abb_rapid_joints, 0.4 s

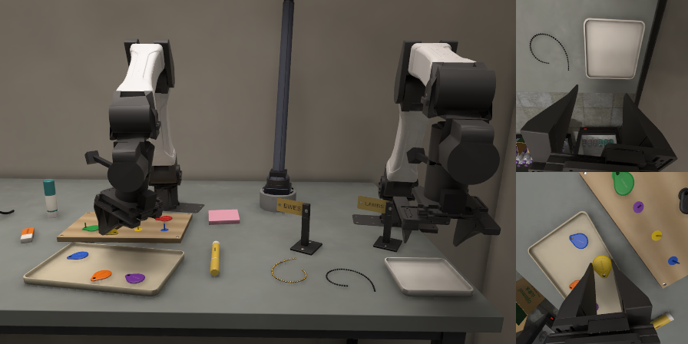R joints 15 18 102 68 103 -56, 358 -297 62, -7 -25 -97, -95 31 -2, 30. L joints 1 29 73 83 91 0, 397 297 106, -7 2 -100, 1 100 2, 75. Camera 1035 118 370, -95 -16 -25, -17 99 1
T_ROB_R: MoveAbsJ [15.0,17.9,101.5,68.2,103.2,-55.7], vmax, fine, tool0;
T_ROB_R: g_MoveTo 30.4;
T_ROB_L: MoveAbsJ [0.9,28.6,73.0,82.6,90.9,0.5], vmax, fine, tool0;
T_ROB_L: g_MoveTo 75.0;

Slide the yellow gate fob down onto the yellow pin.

T_ROB_R: MoveAbsJ [19.1,1.3,120.9,67.3,102.3,-51.7], vmax, fine, tool0;
T_ROB_R: g_MoveTo 20.4;
